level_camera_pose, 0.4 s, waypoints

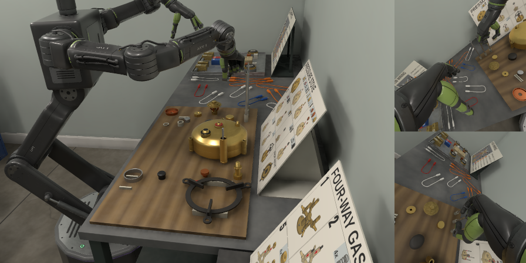R 94 423 1213, 0 100 0, 40 0 92, 11, tips 18 28 107, 17 66 108, 6 43 74, -10 40 66, -22 39 60. L -62 300 1436, 0 100 0, -98 0 19, 96, tips 15 12 123, 21 -106 124, 4 -106 125, -13 -107 122, -28 -104 102. Base. Camera 601, -3 46 89, 100 5 0
R524606553500600500540500592011t500500500i500500500m500500500r500500500l500500500 L485575609500600500402500519096t500500500i500500500m500500500r500500500l500500500 B500500500

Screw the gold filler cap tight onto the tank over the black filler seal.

R525611555500600500537500593011t500499500 L484575609
